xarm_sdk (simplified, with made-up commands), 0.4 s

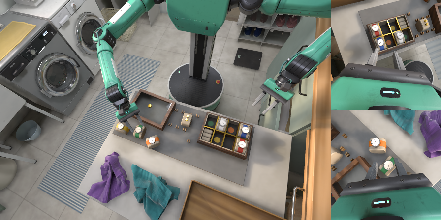R 772 -95 110, 36 50 -79, 81 -58 0, 50. L 513 433 205, 51 -27 -82, -47 -88 0, 43. Camera 945 240 884, -36 -27 -89, -39 91 -12
right.set_servo_cartesian([771.7, -95.3, 110.3, 179.8, -37.8, 54.5])
right.set_gripper_position(384)
left.set_servo_cartesian([512.6, 433.1, 205.2, -179.7, -35.1, -28.0])
left.set_gripper_position(330)

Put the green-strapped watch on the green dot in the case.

right.set_servo_cartesian([774.6, -96.2, 104.1, 179.7, -37.8, 53.9])
left.set_servo_cartesian([436.8, 436.8, 200.7, -179.7, -34.9, -18.0])
